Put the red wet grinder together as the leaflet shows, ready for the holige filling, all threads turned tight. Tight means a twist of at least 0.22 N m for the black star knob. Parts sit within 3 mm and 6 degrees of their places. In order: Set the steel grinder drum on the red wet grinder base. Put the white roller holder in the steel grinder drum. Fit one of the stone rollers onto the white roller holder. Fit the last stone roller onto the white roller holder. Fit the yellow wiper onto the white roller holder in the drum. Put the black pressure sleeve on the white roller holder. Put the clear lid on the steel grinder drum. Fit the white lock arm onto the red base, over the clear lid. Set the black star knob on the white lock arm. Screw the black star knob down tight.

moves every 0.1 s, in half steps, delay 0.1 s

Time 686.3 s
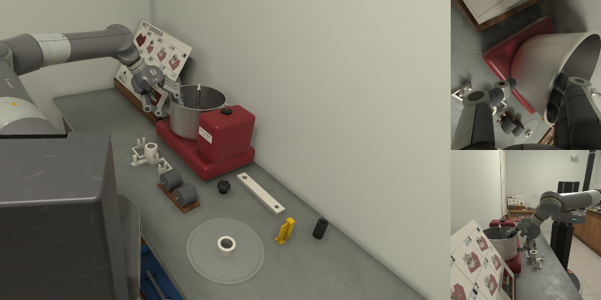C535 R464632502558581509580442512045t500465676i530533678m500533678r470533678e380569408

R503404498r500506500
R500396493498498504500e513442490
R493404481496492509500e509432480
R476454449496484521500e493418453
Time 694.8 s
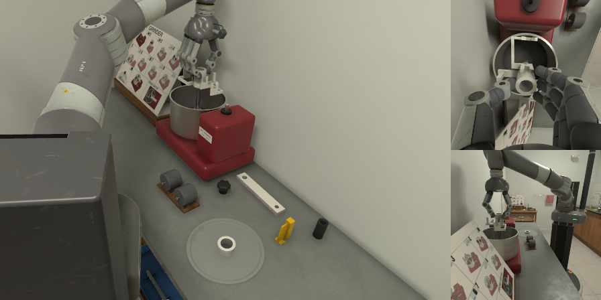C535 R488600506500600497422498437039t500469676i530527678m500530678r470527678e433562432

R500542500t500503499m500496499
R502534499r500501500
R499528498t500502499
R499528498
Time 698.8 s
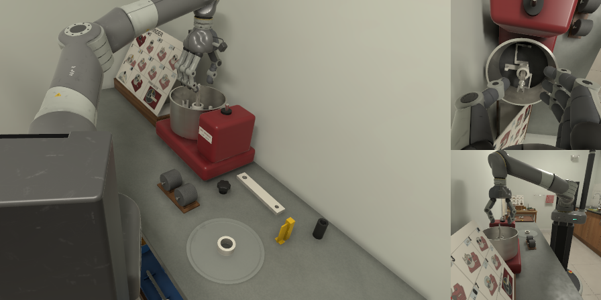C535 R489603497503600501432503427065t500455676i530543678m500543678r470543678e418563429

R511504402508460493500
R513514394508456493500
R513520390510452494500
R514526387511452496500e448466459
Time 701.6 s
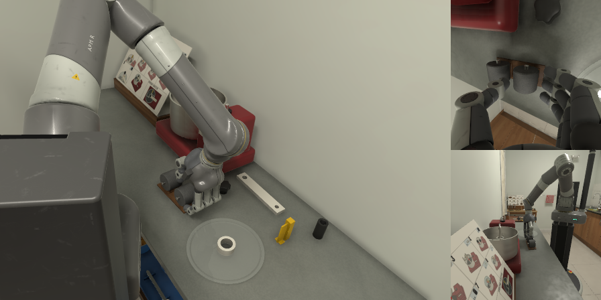C535 R489658419471590531560543432065t500455676i530543678m500543678r470543678e437532419

R496518505
hold
hold
R500500500
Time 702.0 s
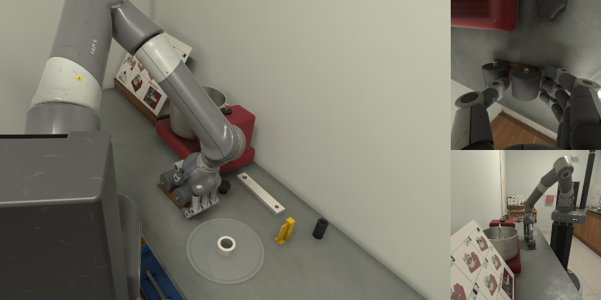C535 R489661420471590531560543432065t500455676i530543678m500543678r470543678e437534420

hold
Rt500504500i500496500m500496500r500496500
Rt500505500i500495500m500495500r500495500
Rt500505500m500495500r500495500
Rt500505500i500495500m500495500r500495500
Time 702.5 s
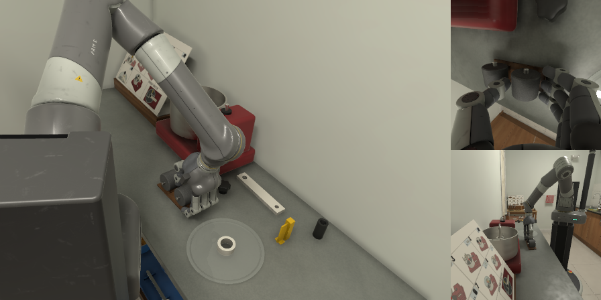C535 R489661420471590531560543432059t500458676i530540678m500540678r470540678e437534420

Rt500505500i500495500m500495500r500495500
Rt500500499i500495500m500495500r500495500
Rt500499500i500495500m500501500r500495500
Rt500506499i500498500m500497500r500498500
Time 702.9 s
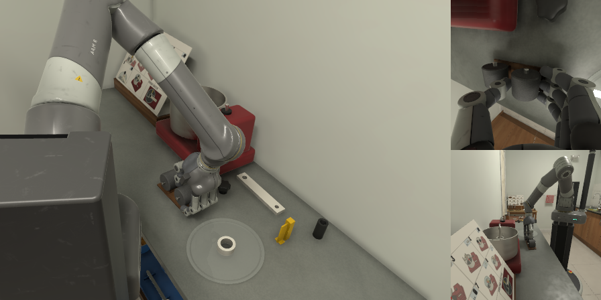C535 R489661420471591531560543432055t500459676i530535678m500537678r470535678e437534420

Rt500519495i500493498m500492498r500493498
Rt500530491i500488497m500485497r500488497
Rt500532489i500485496m500483496r500485496
Rt500532490i500484496m500482496r500485496
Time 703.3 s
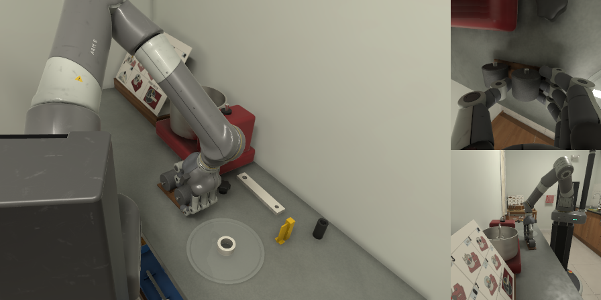C535 R489661421471590532560543432052t500462675i530534678m500537678r470533678e437534420

Rt500531490r500485496
hold
Rm500481495
R500496500
R500474500499502498500
R501446502499504498500
R500426507498518497500e443460460
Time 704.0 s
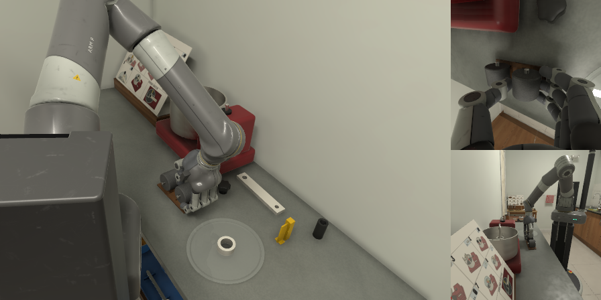C535 R489655421473591531559542431051t500463675i530535678m500537678r470533678e433530416

R499414514495532496500e413470456
R498408527493540497500e398482454
R500406535492544495500
R503408545491544496500
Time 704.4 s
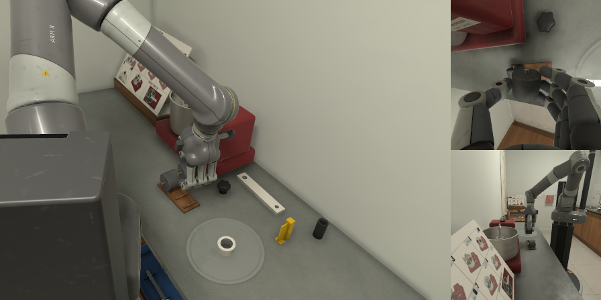C535 R489636426486593533538536415051t500463675i530535678m500537678r470533678e411526406

R504410554492546498500
R507416561492546498500
R506422569490546499500
R510430578491546501500
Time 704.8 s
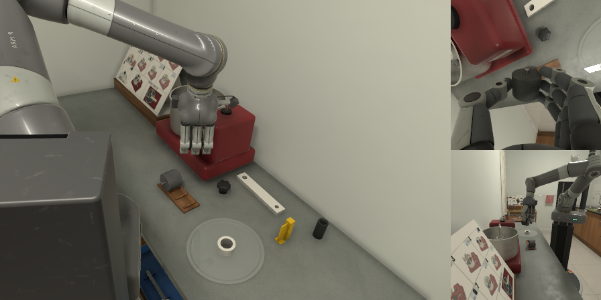C535 R490619437497596529510530405051t500463675i530535678m500537678r470533678e398532403

R510438587491546501500
R511448592492548502500
R510456594492548502500
R513466599492546502500e535556551
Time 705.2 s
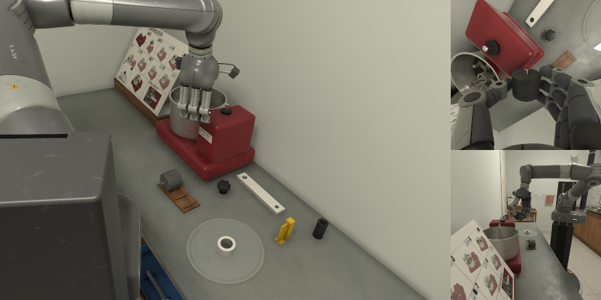C535 R493605459507598520470521407051t500463675i530534678m500537678r470533678e396547412

R515476603493546504500
R513490604494546506500
R512502602496544505500
R511514592496540505500
